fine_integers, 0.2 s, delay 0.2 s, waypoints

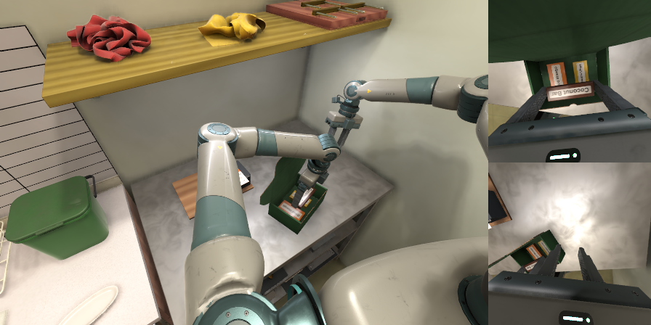R 693 -236 180, -17 20 -97, -2 -98 -20, 44. L 540 -72 106, 8 7 -99, 64 -77 0, 117. Base. Camera 50 233 809, 71 -10 -70, -15 -99 -1
69332,-23611,17968,-29298,12,2471,4440,53959,-7231,10609,-29165,-10502,-1497,11698,0,0,0

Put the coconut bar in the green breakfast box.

69369,-23640,17937,-29317,16,2478,4440,54449,-6953,3952,-29169,-10509,-1516,11422,-32,-11,0
